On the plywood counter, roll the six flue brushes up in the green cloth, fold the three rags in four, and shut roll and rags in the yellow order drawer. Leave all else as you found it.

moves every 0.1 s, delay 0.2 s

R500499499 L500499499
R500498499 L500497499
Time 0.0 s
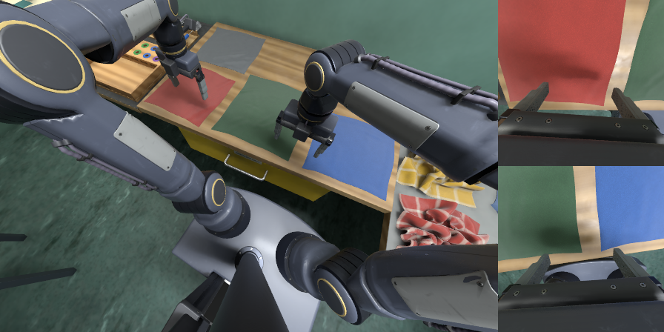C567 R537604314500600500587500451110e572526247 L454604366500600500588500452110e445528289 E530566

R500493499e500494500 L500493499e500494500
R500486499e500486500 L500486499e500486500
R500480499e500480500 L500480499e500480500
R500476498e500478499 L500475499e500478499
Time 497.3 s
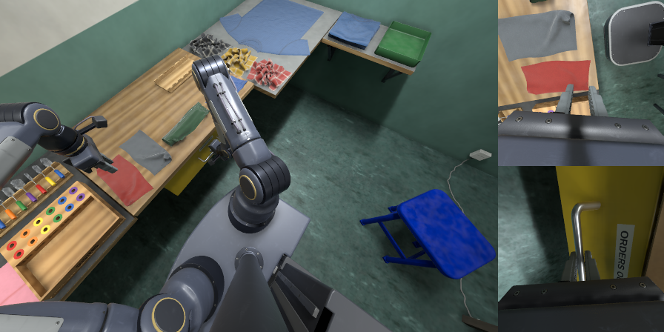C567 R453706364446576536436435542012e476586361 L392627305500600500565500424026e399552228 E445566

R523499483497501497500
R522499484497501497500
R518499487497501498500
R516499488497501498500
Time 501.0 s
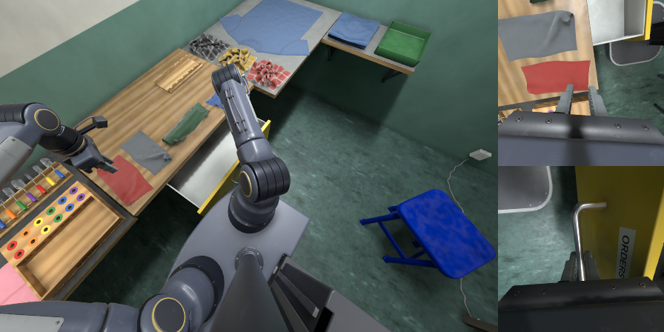C567 R500707333471594521422465551012e487599369 L391627306500600500565500424026e398553229 E445566

R505500493498501499500
R503500494
hold
hold
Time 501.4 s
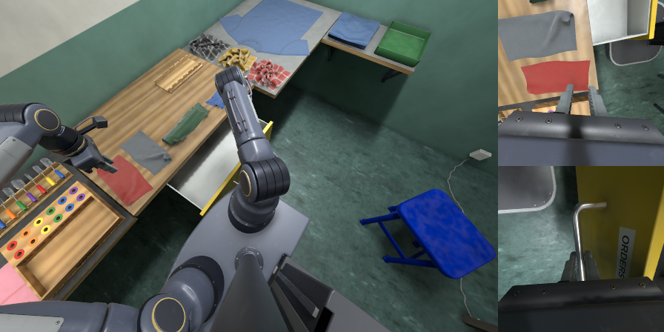C567 R502707332473594520421466551012e488600370 L391627306500600500565500424026e398553229 E445566

hold
R502500495
R504500494498501500500
R505500493
R505500493
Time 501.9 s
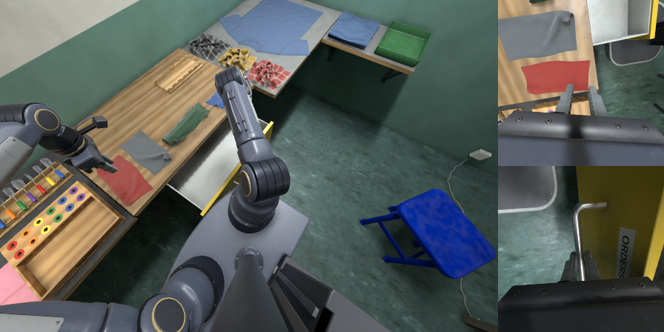C567 R503707331473594520421466551012e489601370 L391627306500600500565500424026e398553229 E445566

R505500493497501500500
R504500494
R504500494498501499500
R505500494
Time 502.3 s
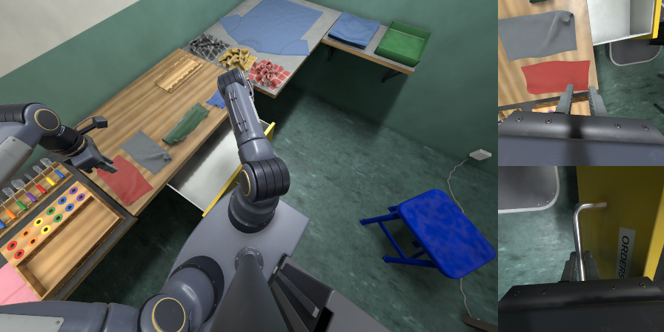C567 R505707330473594519421467552012e490602370 L391627306500600500565500424026e398553229 E445566

R505500493
R505500494498501500500
R505500494
R505500494
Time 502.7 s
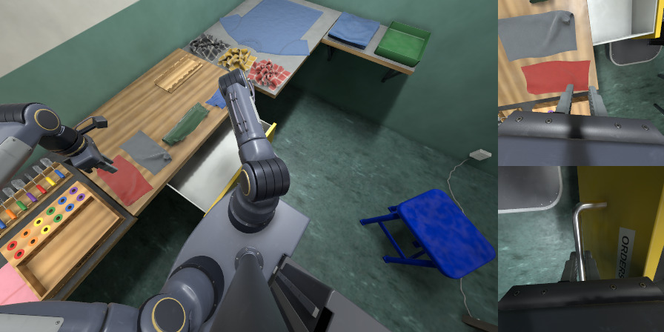C567 R507707329474595519421468552012e491604371 L391627306500600500565500424026e398553229 E445566

R505500494498501500500
R505500494
R505500494498501499500
R505500494
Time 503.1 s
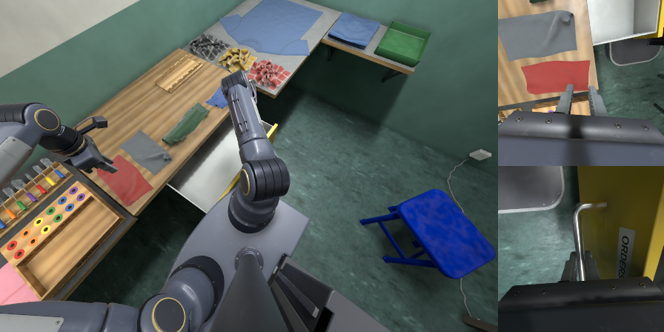C567 R509707327474595518420469552012e493606371 L391627306500600500565500424026e398553229 E445566

R505500494
R505500495498501500500
R503500496
hold
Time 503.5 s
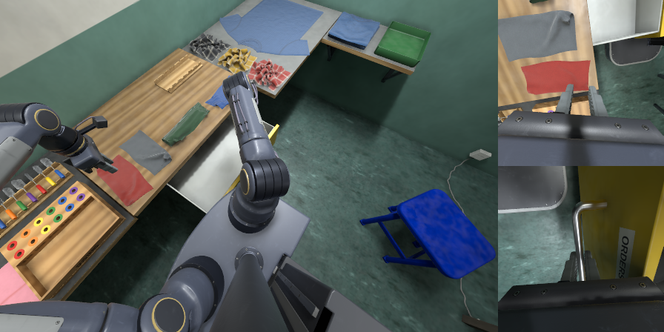C567 R511707326475595518420470552012e494607372 L391627306500600500565500424026e398553229 E445566

hold
R502500496
R504500495
R505500494498501499500
R505500494
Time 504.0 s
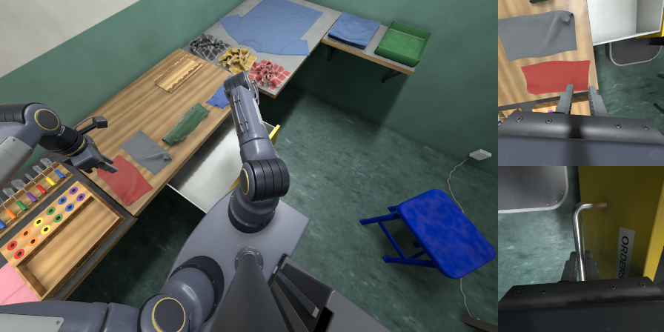C567 R512707326475595517420470552012e495608372 L391627306500600500565500424026e398553229 E445566

R505500494
R505500494
R505501494
R505501494498501499500
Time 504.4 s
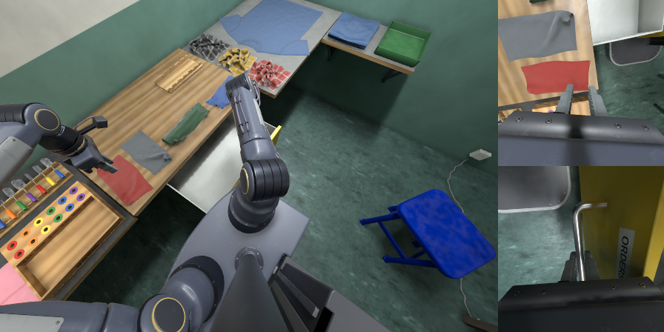C567 R514707324476596517420471552012e496610372 L391627306500600500565500424026e398553229 E445566

R505501494
R505501494
R505501494
R505501494
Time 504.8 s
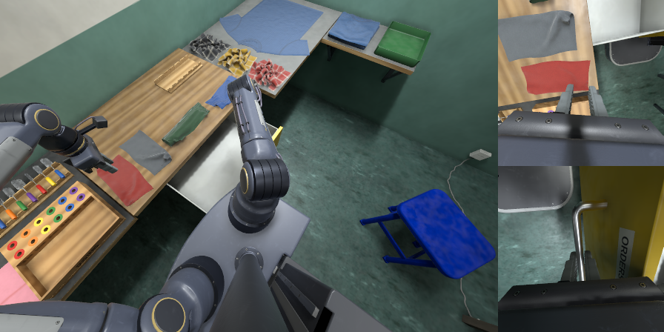C567 R515707323477596516420472552012e498611373 L391627306500600500565500424026e398553229 E445566

R504501494498501499500
R505501494
R504501494
R504501495
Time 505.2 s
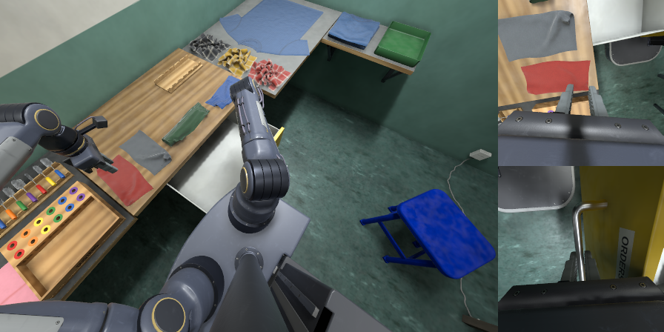C567 R517707322478596516419473552012e499613373 L391627306500600500565500424026e398553229 E445566

R502501496498501500500
hold
hold
R500501497498501500520
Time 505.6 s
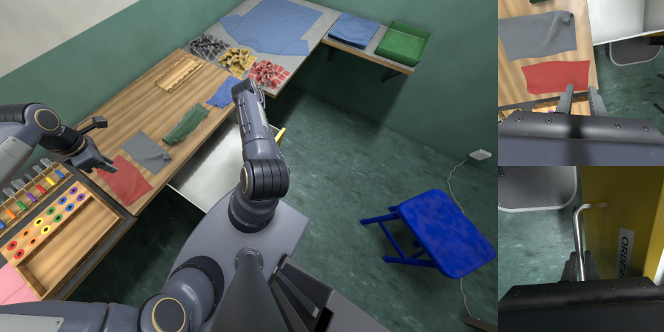C567 R519707321478596516419473552012e500614373 L391627306500600500565500424026e398553229 E445566

hold
hold
R500500499
hold
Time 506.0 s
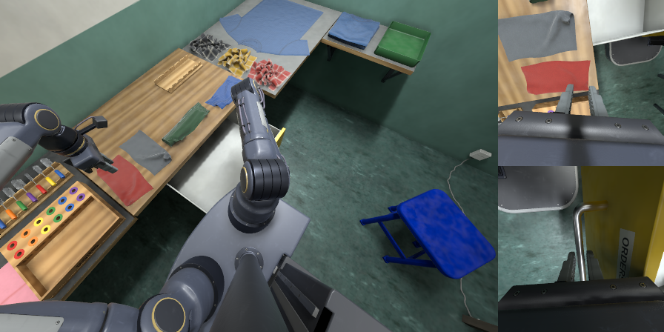C567 R519707321478597514419474553032e500614373 L391627306500600500565500424026e398553229 E445566

hold
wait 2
R500499499
R501495498
R502490498
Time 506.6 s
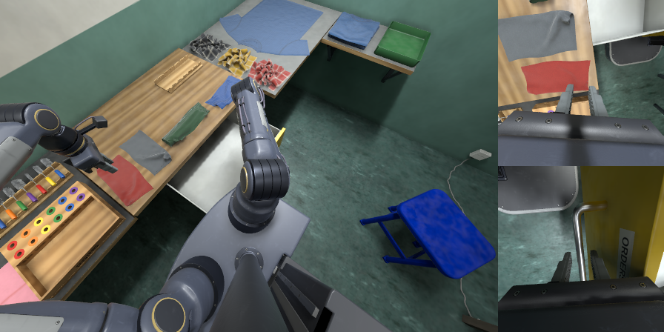C567 R519707321478597514420474554032e500613373 L391627306500600500565500424026e398553229 E445566

R505483497
R507477499
R511471505499500497500
R515467513497500494500
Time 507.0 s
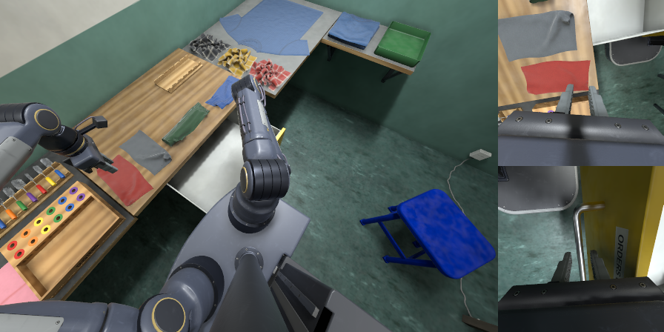C567 R520702320478597514420474554032e502608373 L391627306500600500565500424026e398553229 E445566

R518465518495500493500
R518466521494500492500
R512467523494500492500
R504468525495500493500e480421446
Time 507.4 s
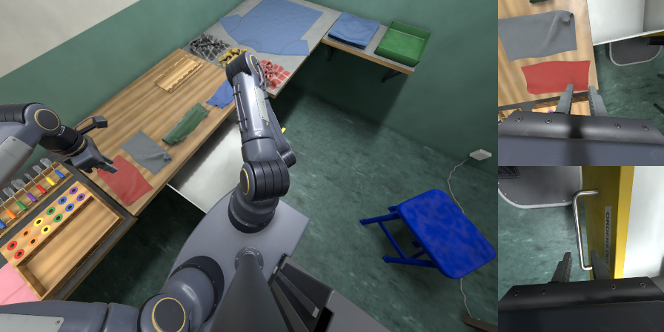C567 R526689326486599509418483555032e496576366 L391627306500600500565500424026e398553229 E445566

R492471527497501494500e483433442
R481476526498501496500e485449445
R474478526499501497500e479465452
R472480526499501497500e467482458
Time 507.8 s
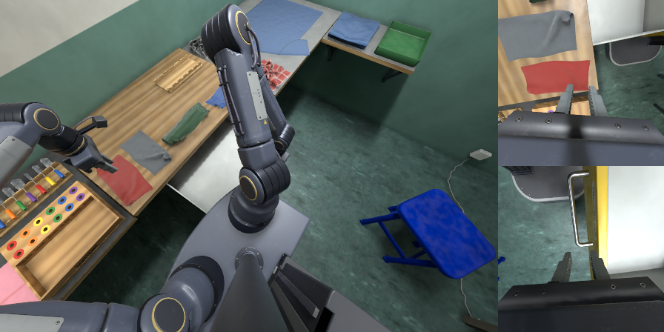C567 R525676337495600503417494556032e490548343 L391627306500600500565500424026e398553229 E445566

R472482523e459495464
R473483521498501498500e458503468
R479486516e467506475
R484489513e476506483
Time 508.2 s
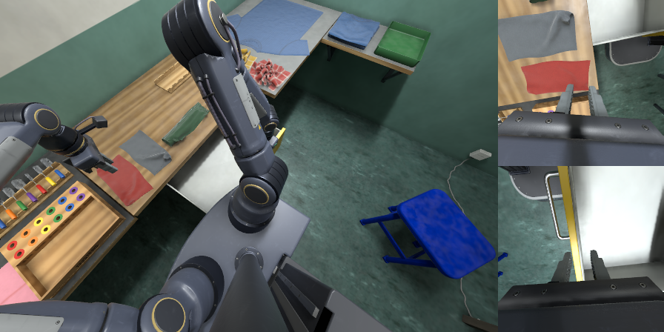C567 R514668348499600502418498556032e475543327 L391627306500600500565500424026e398553229 E445566

R491494507500500500500e487504491
Re496501497
hold
hold
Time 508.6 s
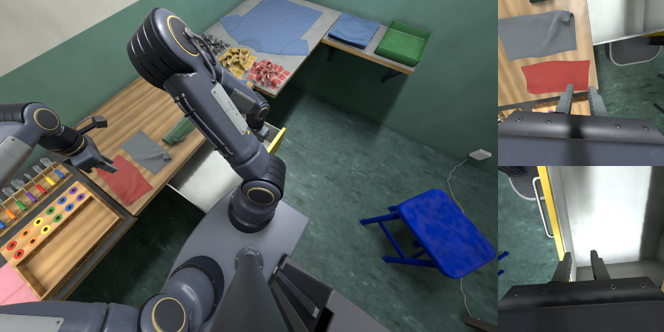C567 R508664353500600500418500557032e469545322 L391627306500600500565500424026e398553229 E445566

hold
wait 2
R501500500
hold
hold
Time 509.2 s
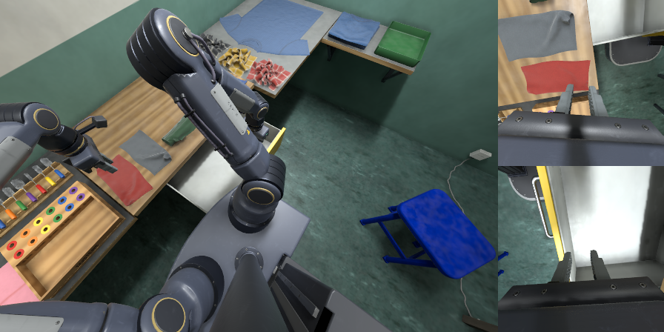C567 R508664353500600500418500557032e469545322 L391627306500600500565500424026e398553229 E445566

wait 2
R498500503502500500500
R495501510504499500500
R492502518507498500500
R490502526510497501500
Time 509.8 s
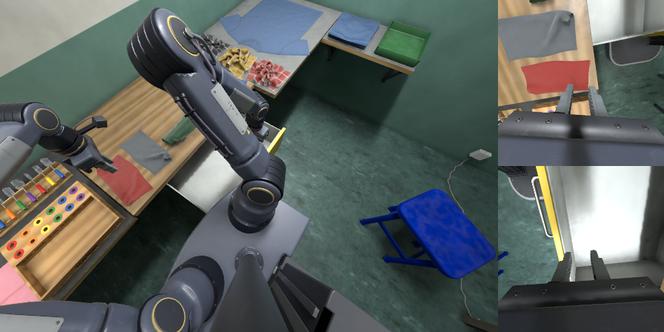C567 R507665354500600502418499557032e469545322 L391627306500600500565500424026e398553229 E445566

R487502532513497501500
R484501536515498500500
R481499539516499499500e507497502
R480496538515500498500e508496503
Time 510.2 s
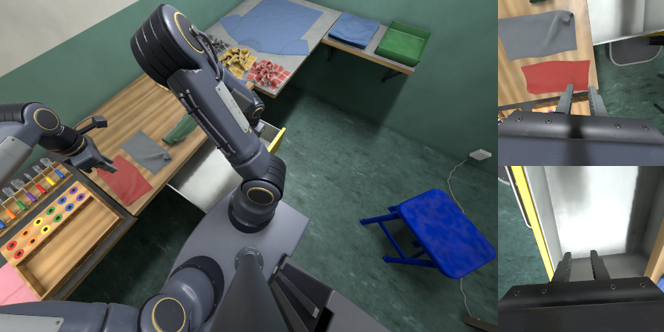C567 R502666366499598517416490552032e472544324 L391627306500600500565500424026e398553229 E445566

R479494537515502498500e510495503
R479493532514504497500e512494503
R480493524510506496500e513495503
R479492516507508496500e512495503
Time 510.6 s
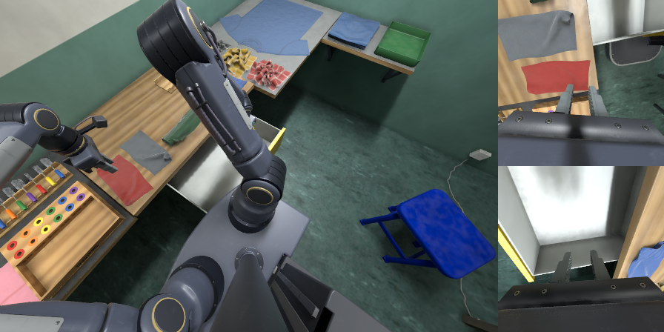C567 R493665382502593538416481550032e476542325 L391627306500600500565500424026e398553229 E445566

R477493506503508497500e511495502
R468495496498508498500e512496503
R456495489494505500500e511498505
R447493484491503502500e510498506
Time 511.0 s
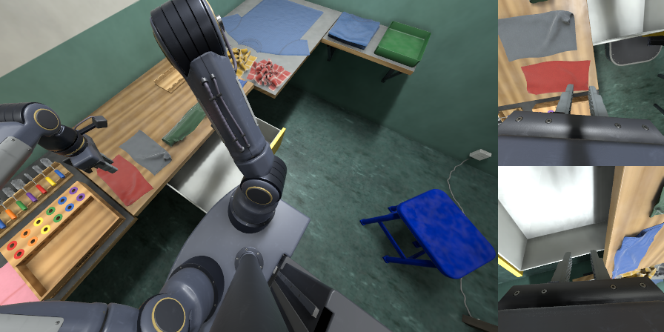C567 R484662387511589544420481558032e481540326 L391627306500600500565500424026e398553229 E445566

R445491477489501503500
R446489471487500503500
R449485467486499504500
R454483465486498505500
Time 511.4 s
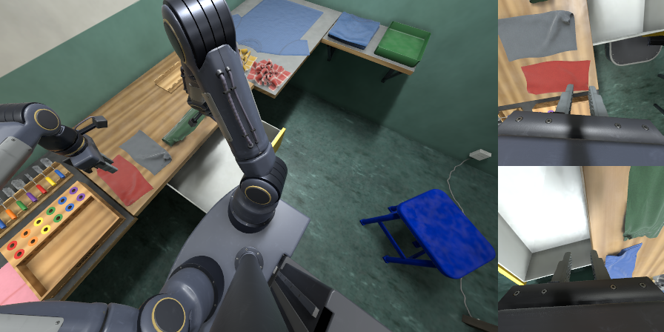C567 R462659379511594531423488563032e485539328 L391627306500600500565500424026e398553229 E445566

R459482464486497505500
R465482466487496504500
R471483470489496504500
R479485476491497503500
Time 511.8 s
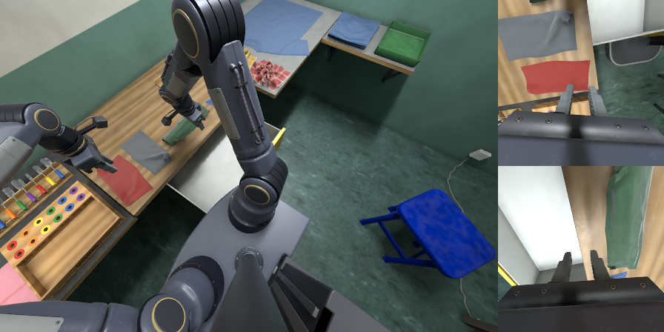C567 R443653365504599512421496562032e488538330 L391627306500600500565500424026e398553229 E445566

R487489483494498502500
R493494490496499501500
hold
hold
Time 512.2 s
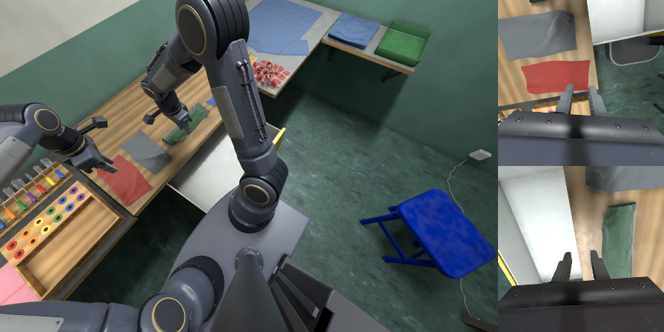C567 R435647356501600501419500559032e489538330 L391627306500600500565500424026e398553229 E445566

R495501499500500501503 L498503502500499500508
R489502500 L495507505
R480504501 L491513510500498500500
R473505502 L488517514500497500500
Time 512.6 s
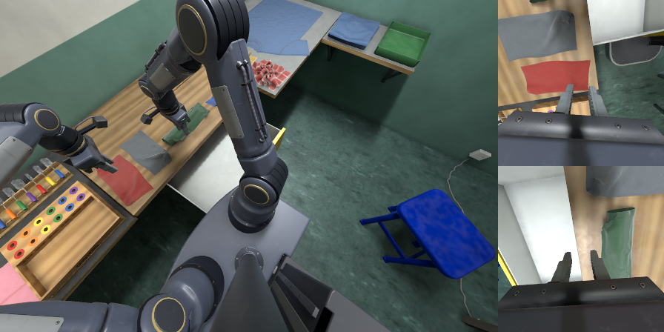C567 R433647356500600500419500558032e487539330 L390628306500600500566500425026e397554230 E445566

R465508502 L485522519500495500500
R459510502501501500500 L482527522501495500500
R458512502 L482530524501495500500
R458514501500501501500 L483531524501495500500
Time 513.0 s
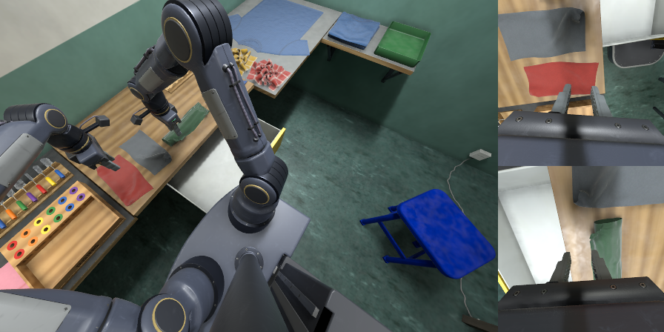C567 R421650357500600500419500559035e476546332 L385636313500600500570500429034e395561239 E445566

R462517500498501502500 L487533526502495499500
R466518499497501503500 L489534526503495498500
R470519499497501503500 L491534526503495498500
R473518498497500503500 L494531523503496498500
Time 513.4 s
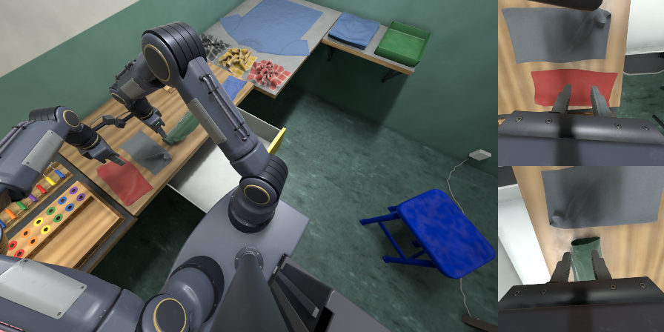C567 R404657357499600498420500560035e464557334 L378650324502600501575500434034e394574250 E445566

R478516498498500503500 L496527520503497498500
R482513498 L496522516503497499500
R488508498499501502500 L497515510
R492504498 L499509506501499500500
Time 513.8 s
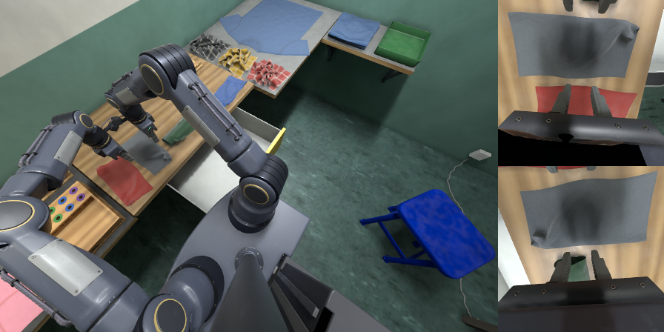C567 R393665356495600494420500560035e458566335 L375663333505600505578499438034e395586258 E445566

R497501500 L500503503
hold
L500499499501500500500
hold
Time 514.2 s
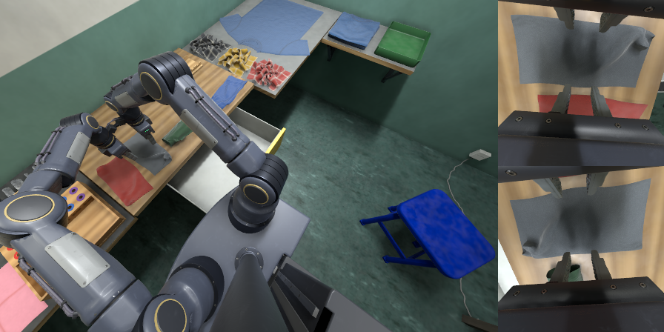C567 R390667356494600493421499561035e456568336 L374666336505600506579500439034e395589260 E445566

hold
R500503499 L501502499
R500506499 L501506499
R500510500 L500510500
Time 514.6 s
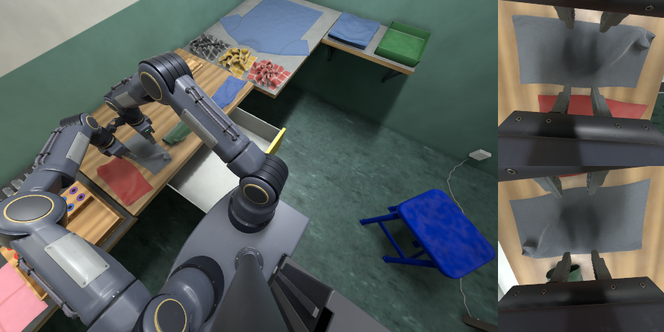C567 R390667356494600493421499561035e456568336 L374666336505600507579500439034e395589259 E445566

R500511501 L499511500
R499512500500499500500 L500512500
R499512500 L500512500
R500510500 L500510500500499500500
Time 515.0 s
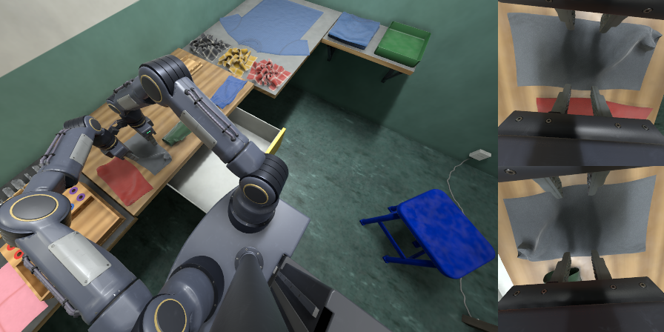C567 R389671357494600493421499561035e455571336 L374671337505600507579500439034e395592260 E445566

R500509500 L500509500
R500506500 L500507500
R500504500500500500497 L500504499
R500501499500500500496
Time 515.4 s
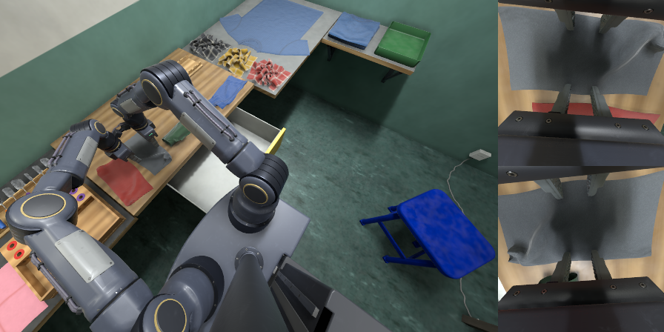C567 R389676357494600493420500560035e454574337 L374675337505600507580500440034e395595261 E445566

R501500499500500500509
hold
hold
hold
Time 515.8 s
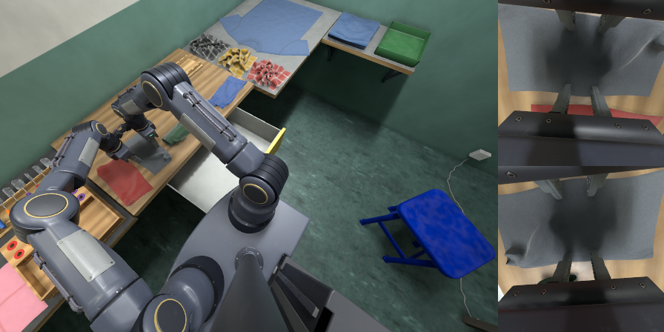C567 R389676357494600493420500560031e453575337 L373676337505600507580500440034e395595261 E445566

hold
R501500499500500500497 L501500499500500500497
hold
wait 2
L501500499500500500497
